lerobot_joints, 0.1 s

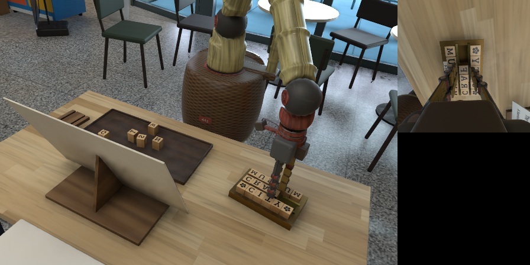R joints -33 31 28 68 1 53 -47, 609 378 63, -1 1 -100, 98 -19 -1, 34. Torso joints 177. Base. Camera 1265 405 668, -75 -30 -59, -42 90 7
{"j1.pos": -32.8, "j2.pos": 31.3, "j3.pos": 27.8, "j4.pos": 67.5, "j5.pos": 0.9, "j6.pos": 53.3, "j7.pos": -46.7, "grip.pos": 26, "t1.pos": 177.3, "forward.pos": 0.0, "left.pos": 0.0, "turn_left.pos": 0.0}

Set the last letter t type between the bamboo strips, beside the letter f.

{"j1.pos": -32.7, "j2.pos": 30.2, "j3.pos": 27.6, "j4.pos": 68.1, "j5.pos": 0.5, "j6.pos": 53.8, "j7.pos": -46.6, "grip.pos": 28, "t1.pos": 177.3, "forward.pos": 0.0, "left.pos": 0.0, "turn_left.pos": 0.0}
